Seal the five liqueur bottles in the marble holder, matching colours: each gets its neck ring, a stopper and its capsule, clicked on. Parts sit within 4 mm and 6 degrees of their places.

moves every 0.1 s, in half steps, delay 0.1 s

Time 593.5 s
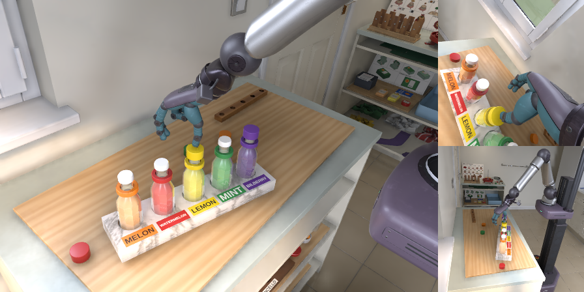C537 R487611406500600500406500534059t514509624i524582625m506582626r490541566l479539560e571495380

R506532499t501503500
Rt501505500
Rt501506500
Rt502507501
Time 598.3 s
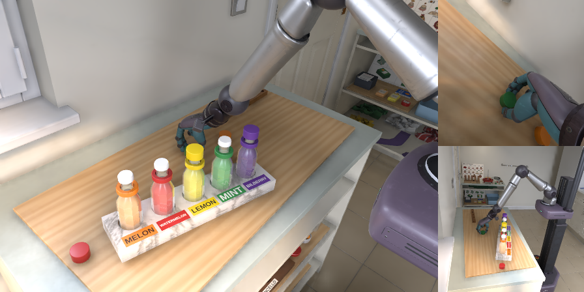C537 R491654451499600502418498558032t515521624i524569625m507568625r490541565l479539559e553527410

Ri499491498r500500497l501501497
Rm499490497r500500497l501500497
Rm500490497r500500497
R503486498r500500497l500500498
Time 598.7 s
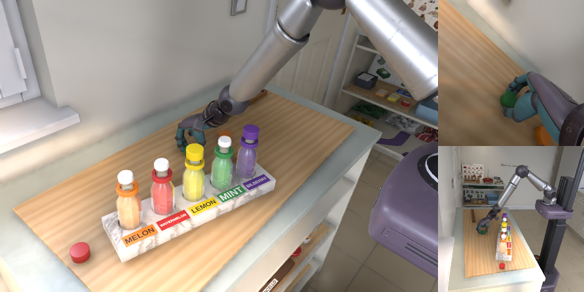C537 R491654451499600502418498558031t515522624i524569625m506568625r490540561l480539555e553527410

R504466495
R510438485500498500500r500501497l500500498
R520412470500496500500
R530396455500492500500r500501497l500501498
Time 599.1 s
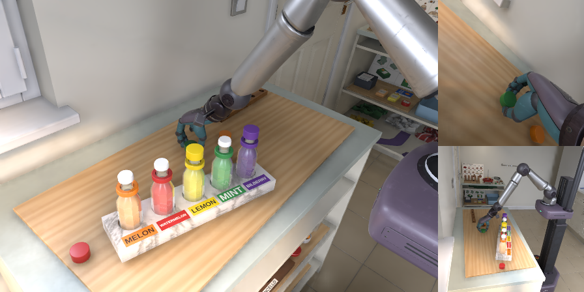C537 R492646449498600502418498557031t515522624i524569625m506568625r490541558l479539553e556520407

R539390443498490501500
R543392434497490499500
R546394428499490498500i498490497r499501499l500501499
R547396425499488498500
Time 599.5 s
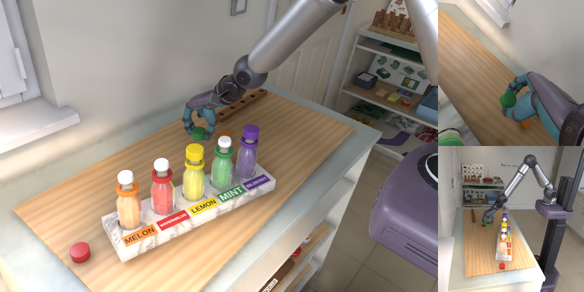C537 R498627438498600501415498552031t515522624i524569625m506568625r490542557l479541551e568504399

R550400421499488498500
R550408419499488498500
R550418414499490498500
R547442416498490501500
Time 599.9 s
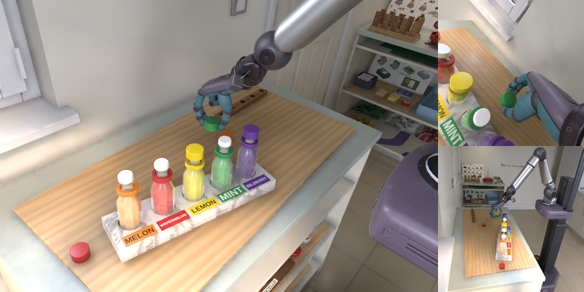C537 R506611424499600501411498546031t515522624i523569625m506567625r490542556l478541551e583491388

R543472425498492501500
R533500445
R521520468499496498500
R509524483
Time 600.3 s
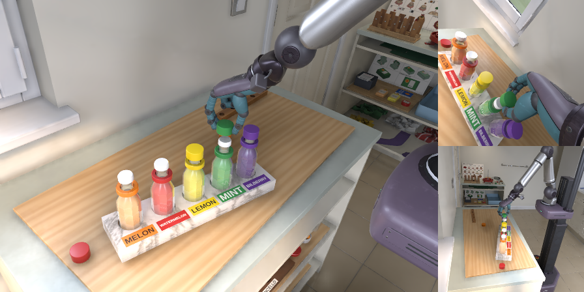C537 R512609413498600501410498543031t515522624i523569625m506567625r490542556l478541551e588488381

hold
hold
hold
hold
R503500501
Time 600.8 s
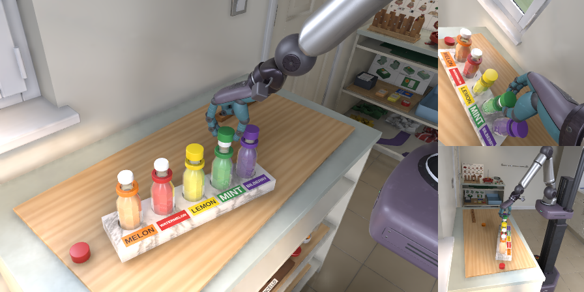C537 R512611413499600501409499542031t515522624i523569625m506567625r490542556l478541551e587488382

R504504502
R502508503
R503510501
R503512501
R503512501
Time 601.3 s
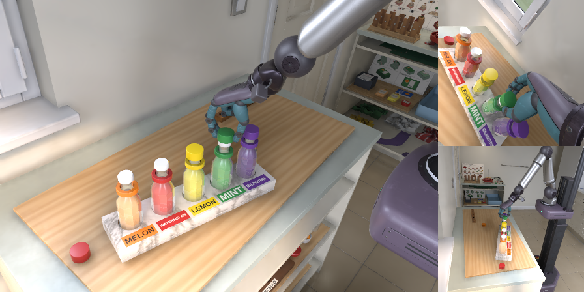C537 R512612413499600500409499542031t515522624i523569625m506567625r490542556l478541551e585489383

R503514501t500519495m500491497r500501500l500501500
R504514500
R503514498
hold
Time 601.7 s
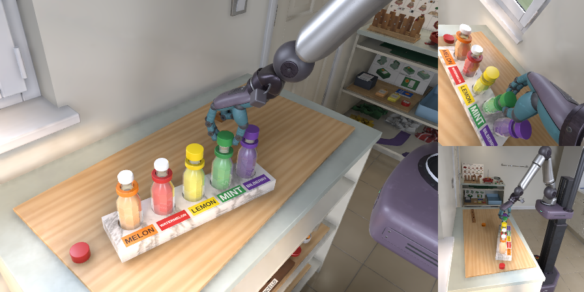C537 R512615413499600500409499542031t514522624i523568625m506567625r490543556l478542551e584490384

hold
R503500501
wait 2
Rt502518496i499492498m500492497
R504496500t501508499i500496499m500496499
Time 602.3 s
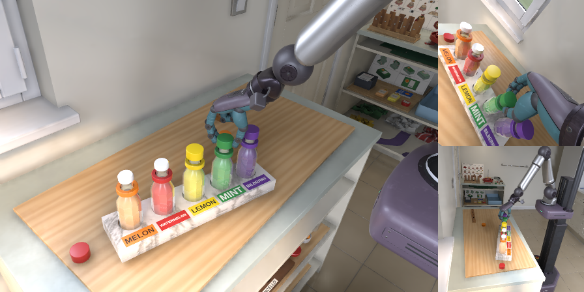C537 R512616413499600501409499542031t514522624i523568625m506568625r490543556l478542551e582490384

R504492500t500499500i500501500m500501500
R504486500t500497500i500502500m500502500
R503470501t500496500i500504500m500504500
R501456502t500489500i500513500m500514500r500499502l500499501
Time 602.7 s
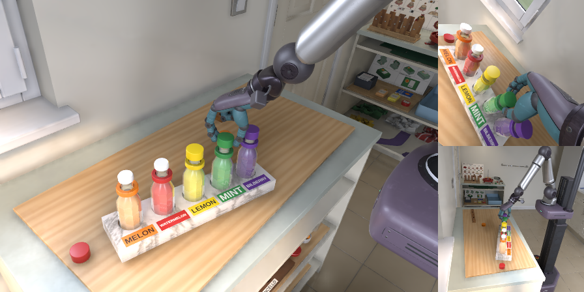C537 R512614413499600501409499542037t514519624i524571625m506570626r490543556l478542551e584489383

R490460506t501491500r500500504l501498505
R479474512t501495500i500508500m500509500r500499504l500499503
R467490519r500497504l501498505
R463498523r500498504l501499504
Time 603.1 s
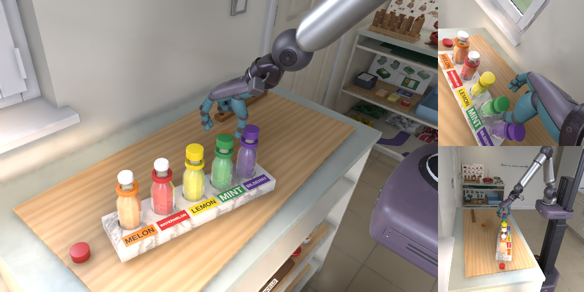C537 R509609415499600500409499542057t515511625i524582625m506583626r490541561l478540555e586489383

R468504520r500499505
R478510515
R491524508l500500502
R498534504r500500501
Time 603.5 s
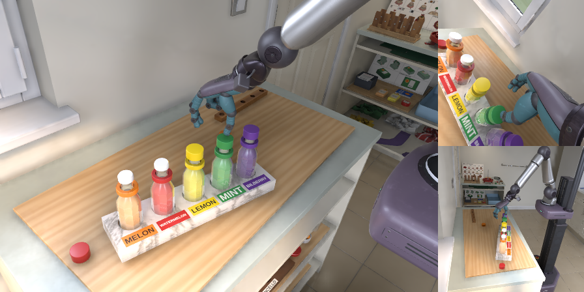C537 R504611418499600500409499542056t515511625i524582625m506583626r490540565l479539559e582491386

R500540500
R506546499
R506546499t500504500
hold
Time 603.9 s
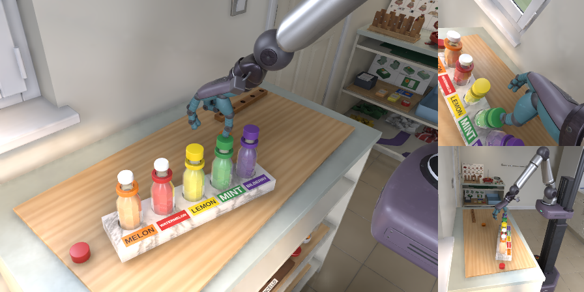C537 R503612418500600500409501542060t514507623i524582625m506583626r490540566l478539560e580492387

Rt501506501
Rt501507501
Rt502507502
Rt502508502
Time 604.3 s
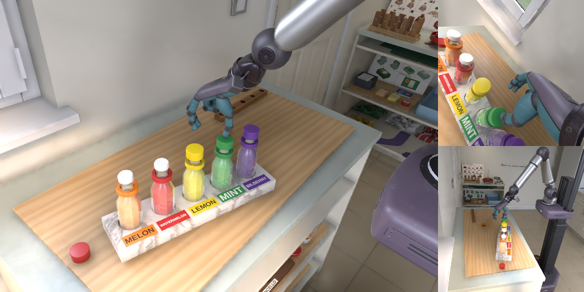C537 R503612418502600499409502542060t514508623i524582625m506583626r490540566l478539560e580492387

R509530500
R509508500t502509502
R510490506504502507500
R510472517504504507500t501507501
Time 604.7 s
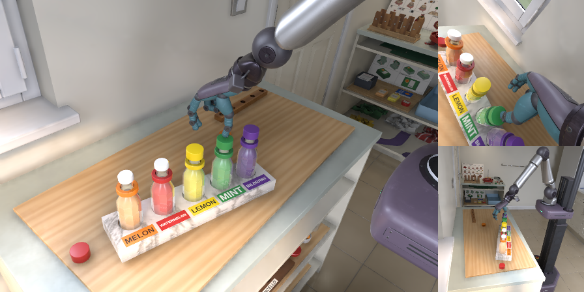C537 R504611418502600499410503542055t516512625i524582625m506583626r490540566l478539560e581492386

R511472540504508507500
R519490565503512505500t499498499
R524520587502516503500t499495499
R527546604501518502500
